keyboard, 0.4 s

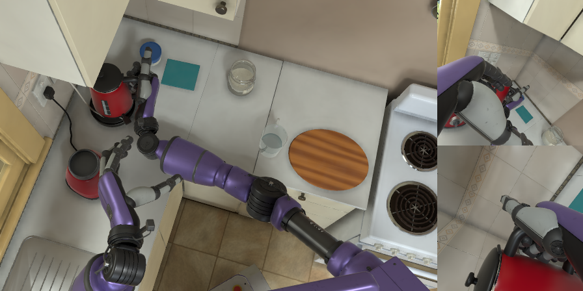R -292 1637 886, -77 -8 63, 62 13 78, 0, tips 114 168 139, 39 73 118, 8 77 111, -21 78 102, -52 86 107. L -129 1369 428, 52 47 71, 81 0 -59, 157, tips 26 10 218, 37 -174 220, 7 -174 219, -22 -175 213, -49 -174 184. Camera 1820, 5 94 33, 100 -5 0

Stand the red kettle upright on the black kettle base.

R> a9 f1 s1 q4 L> x1
